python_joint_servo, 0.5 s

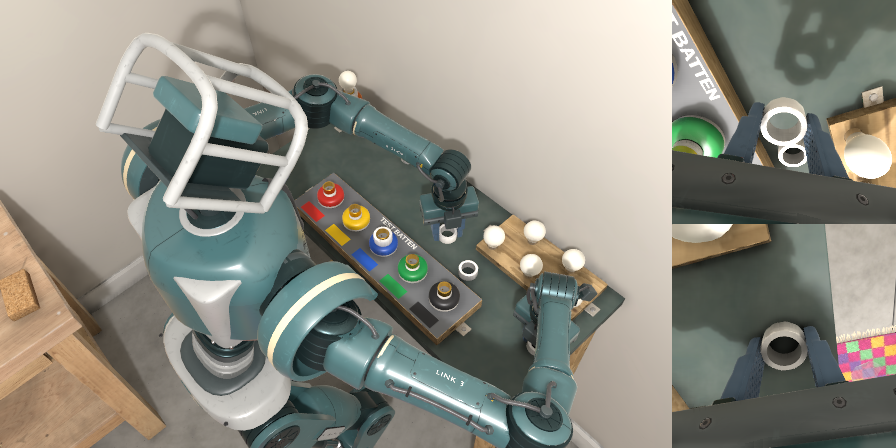R joints 70 70 -92 101 -102 71 -146, 416 -375 14, 1 0 -100, 0 -100 0, 39. L joints 84 -3 -100 70 -93 79 -48, 455 -88 62, 1 0 -100, 84 -54 1, 39. Torso joints 392. Base. Camera -130 -609 1195, 30 50 -81, 76 -64 -11
right.servo_j([1.225, 1.218, -1.609, 1.766, -1.773, 1.237, -2.556])
right.gripper.move(0.039)
left.servo_j([1.458, -0.060, -1.743, 1.228, -1.630, 1.374, -0.832])
left.gripper.move(0.039)
torso.move(0.392)
base.move(0.000, 0.000, 0.000)

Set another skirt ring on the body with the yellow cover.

right.servo_j([1.273, 1.229, -1.582, 1.871, -1.758, 1.326, -2.597])
right.gripper.move(0.031)
left.servo_j([1.506, 0.189, -1.715, 1.614, -1.647, 1.417, 0.408])
left.gripper.move(0.031)
